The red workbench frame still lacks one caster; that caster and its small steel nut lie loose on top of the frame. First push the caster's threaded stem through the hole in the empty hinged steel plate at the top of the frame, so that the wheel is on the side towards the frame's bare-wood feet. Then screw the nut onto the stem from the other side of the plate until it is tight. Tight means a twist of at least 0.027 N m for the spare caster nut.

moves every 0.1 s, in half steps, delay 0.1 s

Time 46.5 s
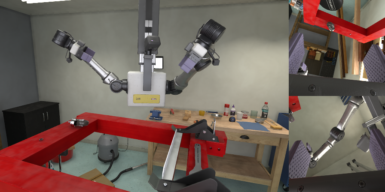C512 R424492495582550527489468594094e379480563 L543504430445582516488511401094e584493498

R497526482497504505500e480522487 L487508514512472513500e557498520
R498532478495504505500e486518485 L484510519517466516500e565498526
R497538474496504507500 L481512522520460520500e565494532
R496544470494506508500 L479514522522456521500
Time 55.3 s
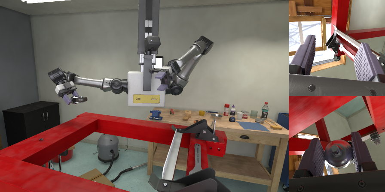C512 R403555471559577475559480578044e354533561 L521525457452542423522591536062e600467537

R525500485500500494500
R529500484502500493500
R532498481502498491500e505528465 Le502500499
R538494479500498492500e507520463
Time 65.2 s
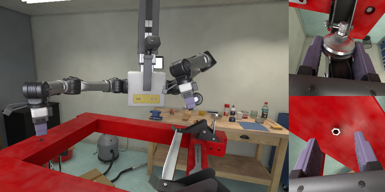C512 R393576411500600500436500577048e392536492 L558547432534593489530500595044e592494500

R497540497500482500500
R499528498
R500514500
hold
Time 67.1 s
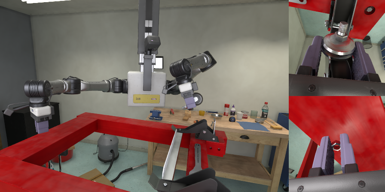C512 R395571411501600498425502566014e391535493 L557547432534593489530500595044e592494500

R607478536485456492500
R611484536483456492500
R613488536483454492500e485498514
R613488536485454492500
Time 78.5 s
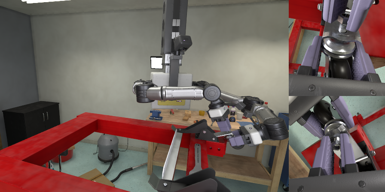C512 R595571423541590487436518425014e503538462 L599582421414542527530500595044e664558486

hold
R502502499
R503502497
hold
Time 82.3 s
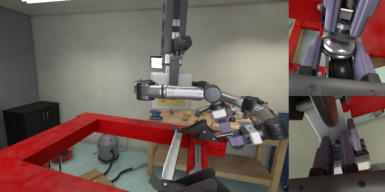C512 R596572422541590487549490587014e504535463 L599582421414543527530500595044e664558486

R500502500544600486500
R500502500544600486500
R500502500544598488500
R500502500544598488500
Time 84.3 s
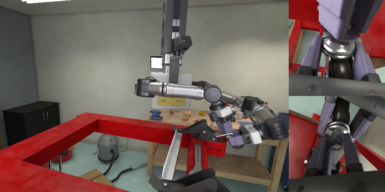C512 R596572422540591488525476406023e504531463 L599582421414542527530500595044e664558486

R500500500496492501500
R500498500481458505500
R500498500465424509500
R498498501458406513500
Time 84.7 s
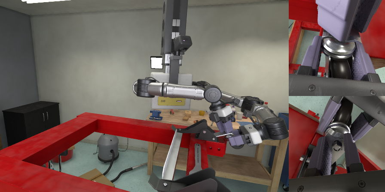C512 R596572422540591487544469416023e504532463 L599581421414542527530500595044e664558486

R498498501456402514500
R500498500456400514500
R500500500457402516500
R500500500456402514500 L498500501
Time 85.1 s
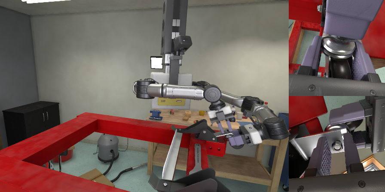C512 R596572422540591487588458479023e503533463 L599581421414542527530500595044e664558486

R500500500456400514500
R498500501456400514500
R500498500456402514500
R499500498456402514500
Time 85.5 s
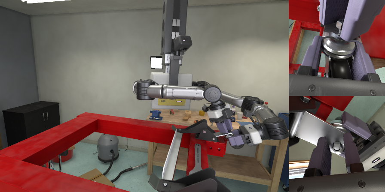C512 R596572422540591487579473555023e503535463 L599581421414542527530500595044e664558486

R499500498456402514500
R500500500456402514500
R500500500456402514500
R500500500457402516500
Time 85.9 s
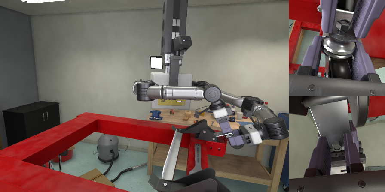C512 R596572422540591487521504598023e503536463 L599581421414542527530500595044e664558486

R500500500457402516500
R500500500456400514500
R498500501456400514500
R498500501456402514500
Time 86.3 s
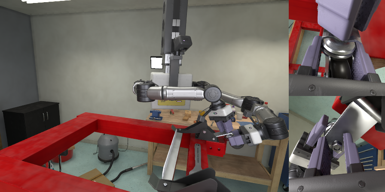C512 R596572422540591487450534580023e504537463 L599581421414542527530500595044e664558486

R500500500458402513500
R500500500457402516500
R500500500456402514500
R500500500456400514500
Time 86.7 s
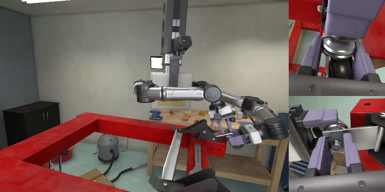C512 R596572422540591487410542514023e504538463 L599581421414542527530500595044e664558486

R500500500456400514500
R500500500456402514500
R500502500460408513500
R500500500473442509500
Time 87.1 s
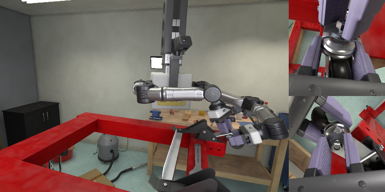C512 R596572422541590487425525439023e504539463 L599581421414542527530500595044e664558486

R500500500
R500500500498496501500
hold
hold
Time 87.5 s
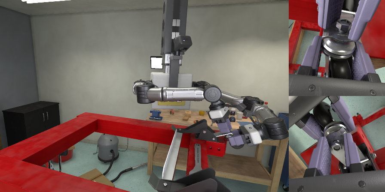C512 R596572422541591487437518425023e504539463 L599581421414542527530500595044e664558486

R498500501500502500477
hold
hold
hold
hold
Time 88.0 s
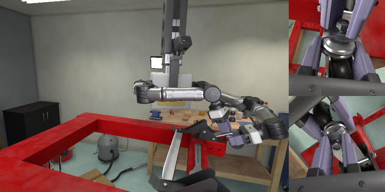C512 R596572422541590487436518425014e503539462 L599581421414542527530500595044e664558486

hold
R500500500504506499500
R500500500519540495500
R500500500534576489500
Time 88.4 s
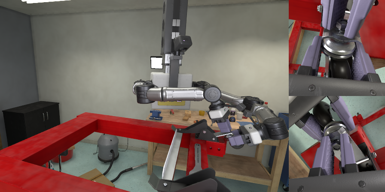C512 R596572422541591487435519426014e503539463 L599581421413542527530500595044e664558486

R499500498542594487500e502492499
R499500498544598486500
R499500498544600486500
R499500498544600486500
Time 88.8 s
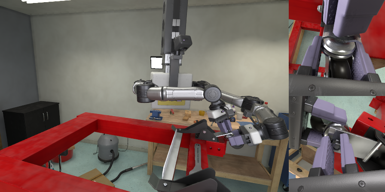C512 R596572422540591488409539486014e504538463 L599581421413542527530500595044e664558486

R498500499544598486500
R498500499544598486500
R498500499544600486500
R498500499544600486500
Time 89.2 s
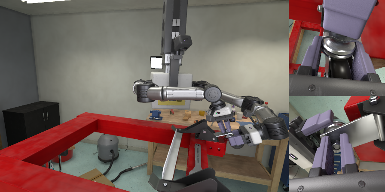C512 R596572422541591488432539562014e504538463 L599581421414542527530500595044e664558486

R498502499542598487500
R498502501542598487500
R498502501544600486500e500490500
R496502501544600486500 L498500501
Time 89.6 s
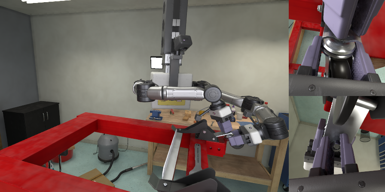C512 R596572422541590487496516599014e504537463 L599581421414543527530500595044e664558486

R496500501544598488500
R496502501544598488500
R498502501544598488500
R498502501544598486500
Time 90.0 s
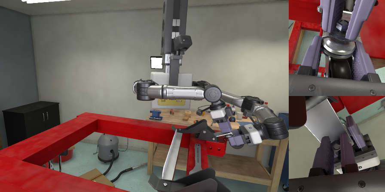C512 R596572422541590487563482575014e504535463 L599581421414542527530500595044e664558486

R499502502544598486500
R499500502544598486500
R499500502544598488500
R499500502544598488500
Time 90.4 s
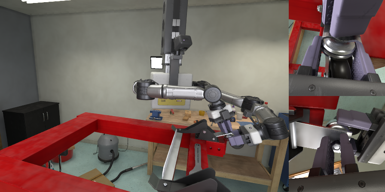C512 R596572422541590487591460505014e504535463 L599581421414542527530500595044e664558486

R499502502544598486500e499484502
R499500502544598486500
R499500502544600486500
R501500502542592487500
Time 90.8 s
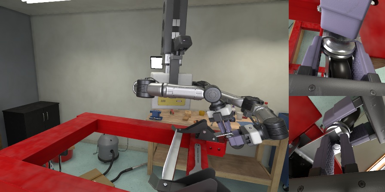C512 R596572422541590487563462433014e504532463 L599581421414542527530500595044e664558486

R501500502527558493500
hold
hold
R500500500500500500500
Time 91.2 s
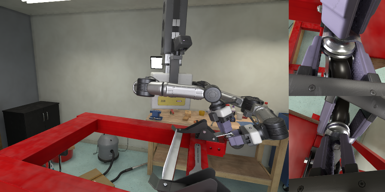C512 R596572422540591487525476406014e504531463 L599581421413542527530500595044e664558486

hold
R500500500500500500510
R500500500500500500509
hold
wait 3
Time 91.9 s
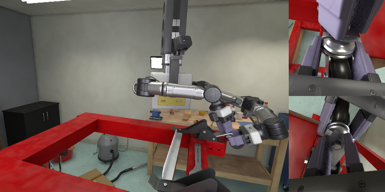C512 R596572422540591487525476406023e504531463 L599582421414542527530500595044e664558486

R500500500496492501500
R500500500483460507500
R498500501466424511500
R498500501458404513500
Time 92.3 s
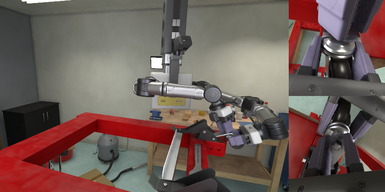C512 R596572422540591487536472411023e504531463 L599582421414542527530500595044e664558486

R500498500456400514500
R500498500456402514500
R500500500456402514500
R498500499456402514500
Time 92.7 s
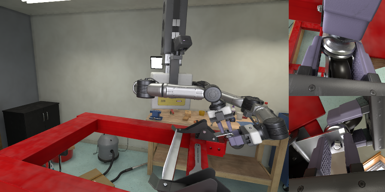C512 R596572422540591487585458469023e504533463 L599582421414542527530500595044e664558486

R499498498456402514500
R500500500456402514500
R500500500456400514500
R498500501456400514500
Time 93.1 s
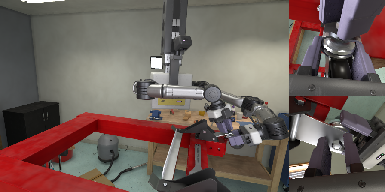C512 R596572422540591487583469546023e503535463 L599581421414542527530500595044e664558486

R500500500456402514500
R500500500457402516500
R500500500457402516500
R500500500456402514500
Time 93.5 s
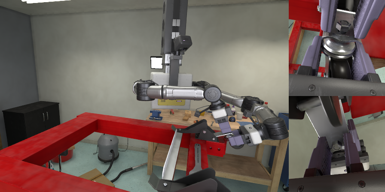C512 R596572422540591487530500595023e504536463 L599581421414542527530500595044e664558486

R500500500456400514500
R500500500456400514500
R500500500456402514500
R498500501456402514500
